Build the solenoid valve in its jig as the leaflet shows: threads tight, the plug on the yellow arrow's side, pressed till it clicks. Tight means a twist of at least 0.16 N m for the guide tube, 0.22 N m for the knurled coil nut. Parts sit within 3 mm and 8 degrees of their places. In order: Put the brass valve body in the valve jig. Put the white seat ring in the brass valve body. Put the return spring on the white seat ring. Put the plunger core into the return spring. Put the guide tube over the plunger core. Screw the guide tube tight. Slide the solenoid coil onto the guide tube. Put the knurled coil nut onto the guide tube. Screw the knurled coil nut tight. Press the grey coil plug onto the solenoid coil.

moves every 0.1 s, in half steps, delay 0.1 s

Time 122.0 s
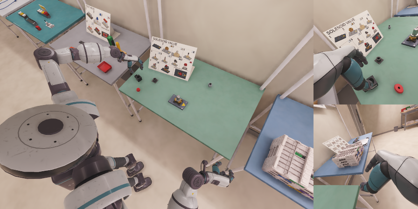C561 R577750267553564556572500431028t521525653i522591655m509554593e475753161 L427755478514597479417500444066t521485653i533399655m509399655e308658421

R499498456e482486474 L479530514498478499500
R500498480497504500500e493494487 L495518506501488498500
R500502493e500498497 L499510502502496501500
R501498498500502500500
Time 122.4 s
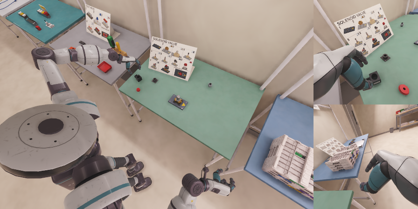C561 R577750261555564553570499428028t521525653i522591655m509554593e473751157 L424759480518596480424501436066t521485653i533399655m509399655e308657420

hold
hold
hold
L502516497
L506534492
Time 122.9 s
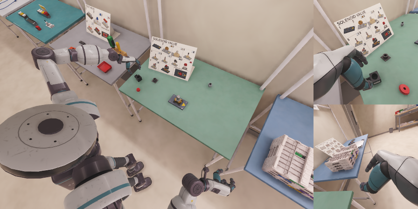C561 R577750261555564553570500428028t521525653i522591655m509554593e473751158 L424759480517597480424500436066t521485653i533399655m509399655e308657421

L509556489
L510570487
L511566486
L509552489
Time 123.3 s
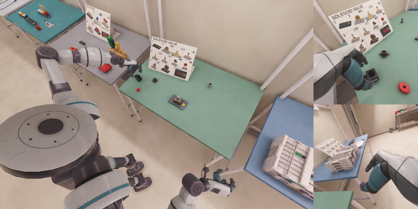C561 R577750261555564553569500428028t521525653i522591655m509554593e473751158 L426771478517596480423500436066t521485653i533399655m509399655e313661424

L507540490
L505532494
L502518497
hold
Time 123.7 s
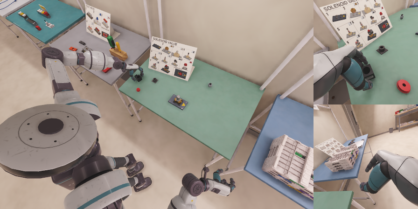C561 R577750261555564553569500428028t521525653i522591655m509554593e473751158 L427780476517596480423500436066t521485653i533399655m509399655e315663426

L500500500
Lt500496500i500502500m500502500
Lt500493500i500505500m500505500
Lm500505500
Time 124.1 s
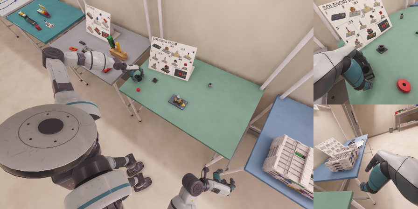C561 R577750261555564553569500428028t521525653i522591655m509554593e473751158 L427780476517597480424500436061t522482653i533401655m509401655e315663426

Lt500495500i500505500m500505500
Lt500496500i500505500m500505500
Li500505500m500505500
Lt500496500i500505500m500505500
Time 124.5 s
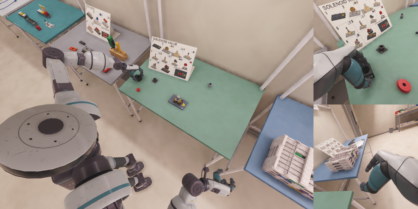C561 R577750261555564553569500428028t521525653i522591655m509554593e473751158 L427780476517597480424500436049t522477653i533407655m509407655e315663426

Lt500496500i500505500m500505500
Lt500496500i500505500m500505500
Lt500496500i500506500m500505500
Lt500496499i500502499m500502499
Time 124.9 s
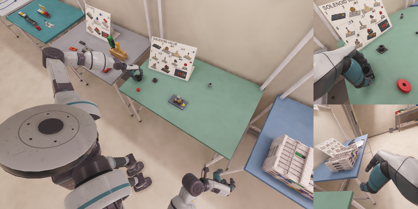C561 R577750261555564553569500428028t521525653i522591655m509554593e473751158 L427780476517597480424500436041t522474654i534413655m509412655e315663426

Lt501484496i499507498m500506497
Lt502474493i499511497m499511496
Lt502471492i499514497m499513496
Li499515497m499514496
hold
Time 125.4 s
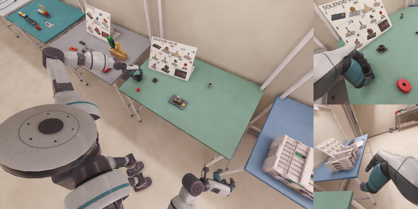C561 R577750261555564553570500428028t521525653i522591655m509554593e473751158 L427780476517597480424500436038t521471653i534413654m509413654e315663426

Lt503472492
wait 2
L501482498500504500500
L506466495500512500500
L530448480500524500500
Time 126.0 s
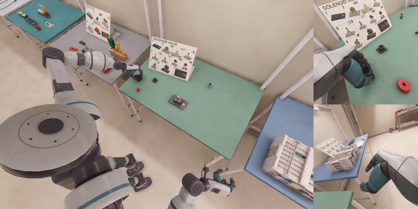C561 R577750261555564553570499428028t521525653i522591655m509554593e473751158 L428778476517597480422501437038t521471653i534413655m509413654e314662425

L551444463500536500500
L559452460499550502500
L558468461499562502500
L562474459498568499500
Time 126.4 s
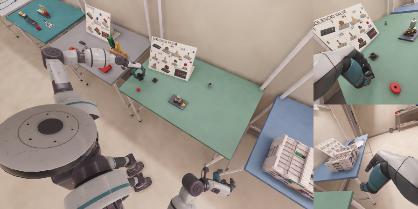C561 R577750261555564553569500428028t521525653i522591655m509554593e473751158 L437768469509597476407500463038t521471653i534413655m509413654e319666428

L567476456498570499500
R500500500 L575476449497570500500
L580476443499570502500
L586476438499570502500
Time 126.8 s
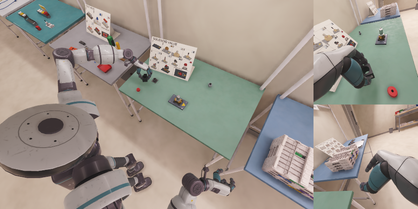C561 R577750261555564553569499428028t521525653i522591655m509554593e473751158 L451763459497597475401501514038t521471653i534413655m509413654e334674435

L591476434499570502500e616538536
L593476432499570502500
L593474432499570502500
L591476431499572502500
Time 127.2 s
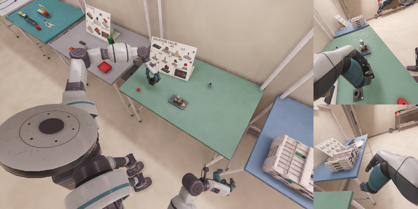C561 R577750261555564553569499428028t521525653i522591655m509554593e473752158 L469757445485597480421501561038t521471653i534413655m509413654e359682442

L592478430500572503500e649522509
L592476430500570503500e653514502
L591474431502570501500e653510492
L585480432500570503500e653512482
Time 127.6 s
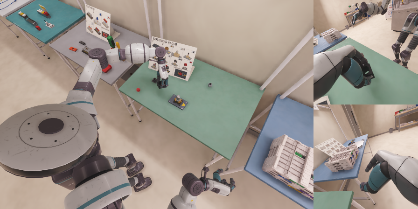C561 R577750261555564553569499428028t521525653i522591655m509554593e473751158 L487752431477597490461501592038t521471653i534413655m509413654e390686442

L580478435502570501500e649504474
L572484439502570501500e640500466
L567486446502570501500e631496462
L562492449502568501500e620492459
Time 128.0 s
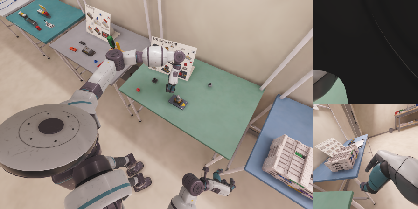C561 R577750261555564553569499428028t521525653i522591655m509554593e473751158 L503748419476597502512501599038t521471653i534413655m509413654e418686436

L558496451502564501500e611472457
L555504454502552501500e600454459
L553514457502538501500e587464459
L534530473502522501500e555496472
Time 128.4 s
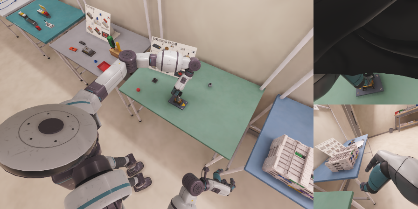C561 R577750261555564553569499428028t521525653i522591655m509554593e473751158 L516749409479597512552501586038t521471653i534413655m509413654e439680427

L513530490e521510486
L499522502
hold
hold
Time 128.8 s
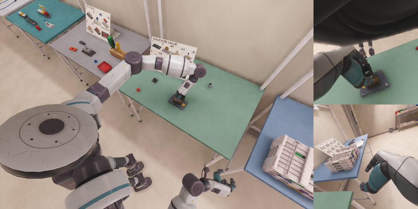C561 R577750261555564553570499428028t521525653i522591655m509554593e473751158 L519754407479597514557501582038t521471653i534413655m509413654e442682425

hold
hold
hold
Lt504472493i498515496
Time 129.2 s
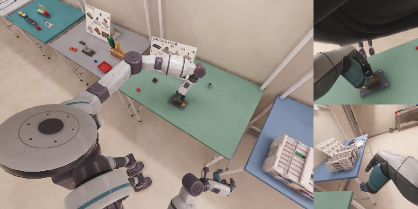C561 R577750261555564553569500428028t521525653i522591655m509554593e473751158 L519754407479597514557500582038t521471653i534413655m509413654e442682425

hold
hold
L500502500
L500506500
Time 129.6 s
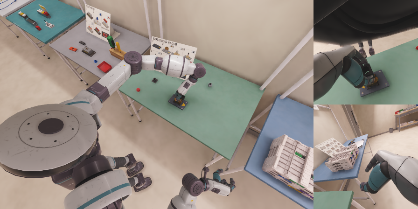C561 R577750261555564553569499428028t521525653i522591655m509554593e473751158 L518754407479597514557500582038t522472653i533413655m509413654e442682425

L500508500
L500506500
L500506500
L500506500
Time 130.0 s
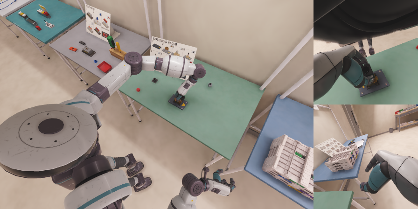C561 R577750261555564553569500428028t521525653i522591655m509554593e473751158 L519756407479597514557500582038t522472653i533413655m509413654e442683425

L500508500
L500508500
L500510500
L500510500
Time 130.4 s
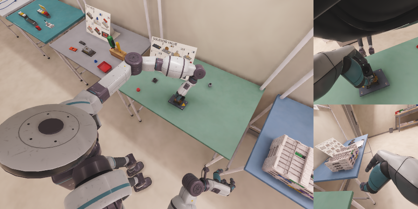C561 R577750261555564553569500428028t521525653i522591655m509554593e473751158 L519758407479597514557500582038t522472653i533413655m509413654e442684425

L500510500
L500510500
L500510500
L500510500
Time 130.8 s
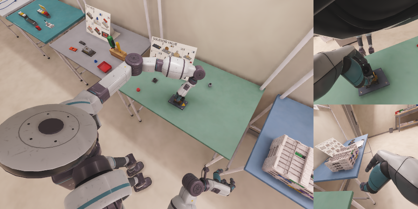C561 R577750261555564553569500428028t521525653i522591655m509554593e473751158 L519760407479597514557501582038t522472653i533413655m509413654e443685424

L500508500
L500510500
L500510500
L498510499
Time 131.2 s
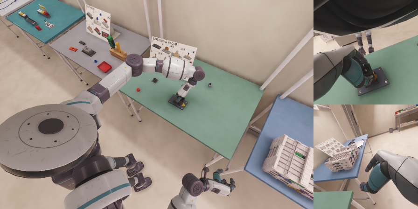C561 R577750261555564553569500428028t521525653i522591655m509554593e473751158 L519763407479597514557501582038t522472653i533413655m509413654e443686424

L500510500
L500510500
L500508500e504496498
L500506500t502472492
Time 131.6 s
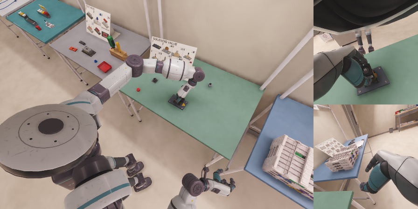C561 R577750261555564553569500428028t521525653i522591655m509554593e473751158 L519765407479597514557501582038t522472653i533413655m509413654e443687424

L500502500
L498504499
hold
hold
L500500500
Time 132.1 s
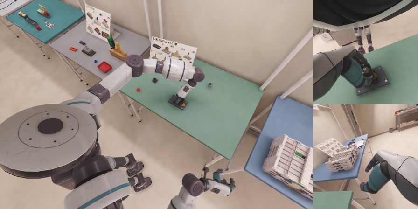C561 R577750261555564553569500428028t521525653i522591655m509554593e472751158 L519766407479597514557500582038t522472653i533413655m509413654e443687424

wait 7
Lt501478495i499511498m500510497
Lt500493499i500504499m500504499
Lt500501500i500499500m500499500
hold
Li500499500m500499500
Lt500500499i500499500m500499500
Lt500502500i500497500m500497500
Lt500505500i500494500m500494500
Lt500505500i500495500
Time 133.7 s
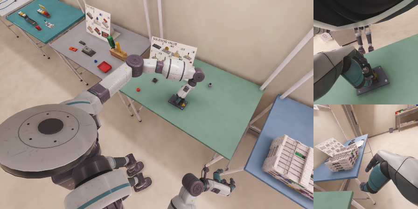C561 R577750261555564553569500428028t521525653i522591655m509554593e473751158 L519766407479597514557500582046t522476653i534409655m509409655e443687424

Lt500503500i500498500m500497500
hold
Lt500499500
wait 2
R501502516500498500500 L501486498t500503500i500496500m500497500
R504504534500494500500 L498472499500496500500
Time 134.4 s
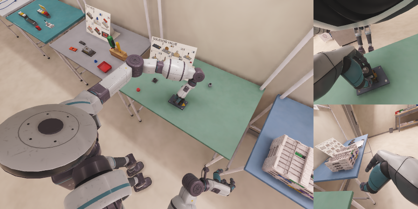C561 R577750261555564553570499428028t521525653i522591655m509554593e473752158 L518766407479597514557500582051t522478653i534406655m509406655e443687424

R508504559501492498500 L477456510500482497500
R508508582501488498500e534526554 L450452522498466496500t500498500i500503500m500503500
R507508602501486498500e543526566 L430462535496452495500t500496500i500502500m500502500e387482562
R508508615501484498500e543528576 L421480537496442492500t500488499i500506499m500506499e365488560
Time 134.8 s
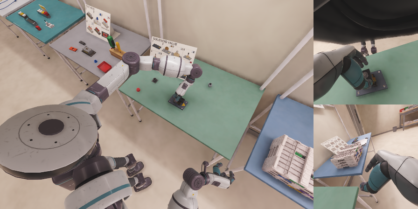C561 R579752276552564557575499433028t521525653i522591655m509554593e480757169 L512756409479597510542499591055t522480653i534404655m509405655e428683433

R511510617501484498500e541528582 L413494541496436492500t500498500i500502500m500501500e343494556
R512510615501482498500e538526582 L403498544497434490500t500494499i500504499m500504499e327494548
R510510614503482500500e535522580 L393502547497434490500t500504500i500499500m500499500e315492537
R510510614503482500500e533518581 L386504546497436490500i500499500e312488522
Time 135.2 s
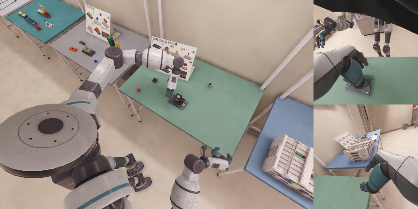C561 R581754301545563563582499443028t521525653i522591655m509554593e488763187 L493755418483598501498499600044t522473652i534409654m509408654e393681443

R510510614501484498500e532514583 L384508549499440492500t500504501e315484507
R510510614501484498500e531512582 L384510549502442491500e321480493
R513510614503484500500e529508580 L385510548502442491500e325474478
R513512614503482500500e528504582 L386510546503442492500
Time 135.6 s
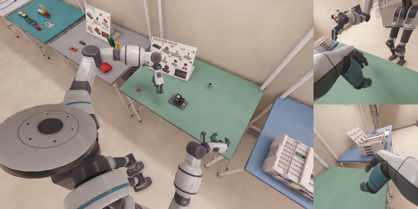C561 R583756326537562569588499453028t521525653i522591655m509554593e495765205 L470757427489599496455499589049t522477653i534407654m509407654e356677442

R513510614503484500500e526500581 L389510546503438492500
R510512614503484500500e526498581 L391512543506436492500
R512510615502484497500e526494581 L401514540508434493500
R513512614501484498500e523492581 L410518534508436493500
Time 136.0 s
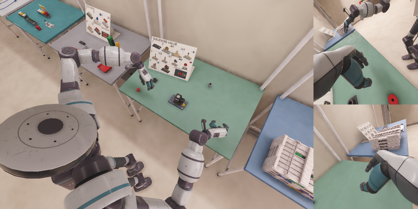C561 R586758351528561574594499465028t521525653i522591655m509554593e501764223 L447759437496600496420499560049t522477653i534407654m509407654e324669431

R513510614503484500500e522486583 L419522533506450495500
R513512614503482500500e522482583 L427528529505464496500
R513514614503484500500e522480583 L449532521504474498500
R512514615503484500500e521476584 L470530512501482498500
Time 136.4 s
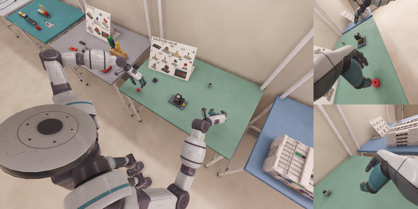C561 R588760376519561577597499477028t521525653i522591655m509554593e507760241 L431764444500600500404500529049t522477653i534407654m509407654e309664422

R515512615503482500500e520470586 L488518506501492498500
R515514615503482500500e520464586 L496506502
R513516614503480500500e521458584
R513518611503480500500e520454586
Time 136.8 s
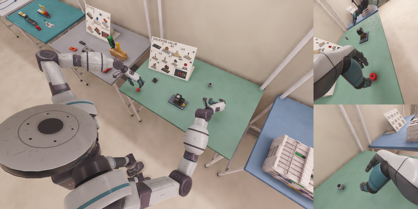C561 R590763401508559580600499490028t521525653i522591655m509554593e511752260 L428768445501600500403500524049t522477653i534407654m509407654e308663421

R510520601503484500500e511456584
R508522587502492501500e501464581
R504522564502496501500e494474564
R502516540
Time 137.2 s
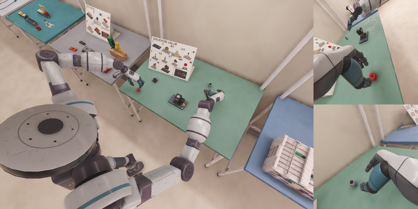C561 R592767422500559581600500501028t521525653i522591655m509554593e513744277 L428768445500600500403500524049t522477653i534407654m509407654e308663421

R502510517501500498500
R500506503500500500500
hold
hold
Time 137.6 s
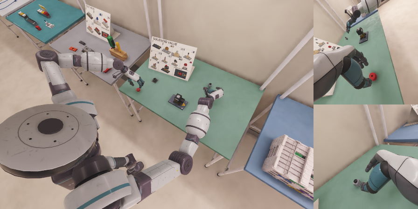C561 R592769426499558581600499501028t521525653i522591655m509554593e512743279 L428768444501600500403500524049t522477653i534407654m509407654e308663421

L502516501
L500534500
L500546500499498502500
L500548500
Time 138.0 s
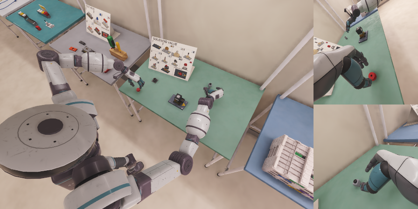C561 R592769426499558581600499501028t521525653i522591655m509554593e512743279 L428772445500600500403500524049t522477653i534407654m509407654e311664423

L501544498
L498534499
L498518499
L500506500
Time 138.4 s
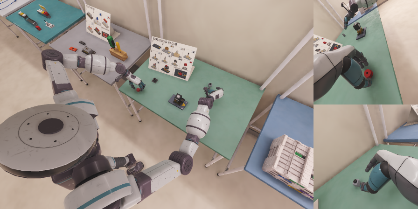C561 R592769426499558581600499501028t521525653i522591655m509554593e512743279 L428781445500600500403500523049t522477653i534407654m509407654e314666425

hold
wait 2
L500502500
L501506498
L501506498
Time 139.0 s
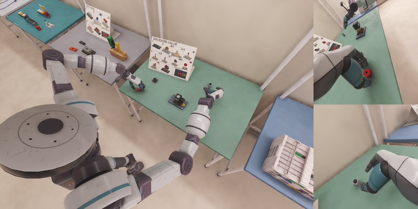C561 R592769426499558581600499501028t521525653i522591655m509554593e512743279 L429781445500600500403500523049t522477653i534407654m509407654e314666425

L500506500
L500506500
L500506500
L500504500
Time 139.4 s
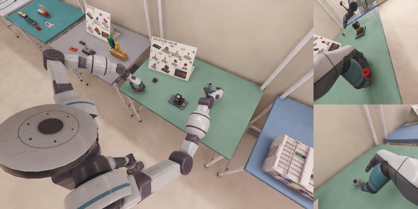C561 R592769426499558581600499501028t521525653i522591655m509554593e512743279 L429783444500600500403500523049t522477653i534407654m509407654e315666426

L500500500
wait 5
L499498502
Lt500497500i500501500m500501500
L500498500t500494500i500504500m500504500
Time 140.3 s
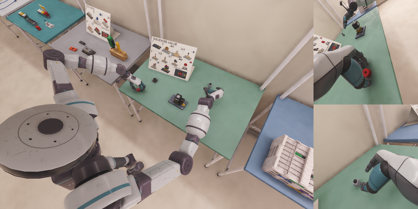C561 R592769426499558581600499501028t521525653i522591655m509554593e512743279 L429783444500600500403500523049t522477653i534407654m509407654e314666425

hold
Lt499495500i500504500m500504500
Lt499496500i500504500m500504500
Lt500496500i500504500m500504500
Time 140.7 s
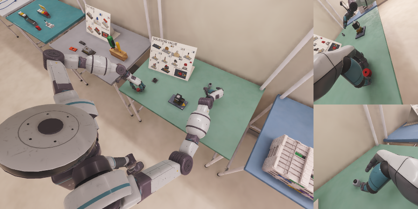C561 R592769426499558581600499501028t521525653i522591655m509554593e512743279 L429782444500600500403500523039t521471653i534411654m509411654e314666425

Lt500496500i500504500m500504500
Lt500496500i500504500m500504500
Lt500496500i500504500m500504500
Lt500496500i500504500m500504500
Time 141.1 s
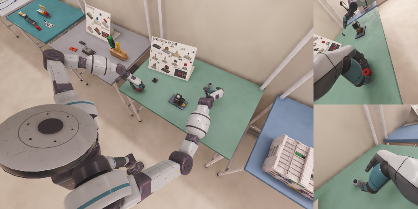C561 R592769426499558581600499501028t521525653i522591655m509554593e512743279 L429782444500600500403500523029t521466653i534416654m509416654e314666425

Lt500496500i500504500m500504500
Lt500501500i500504500m500504500
Lt500497499i500501500m500501500
Lt501491497i499502499m500502498
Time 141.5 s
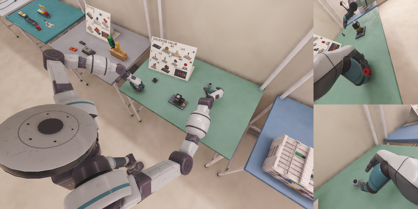C561 R592769426499558581600499501028t521525653i522591655m509554593e512743279 L429782444500600500403500523025t521466654i534420655m509420655e314666425

Lt501484496i499504499m500504498
Li499505498m500505498
Li499506498m500507498
Lt501488497
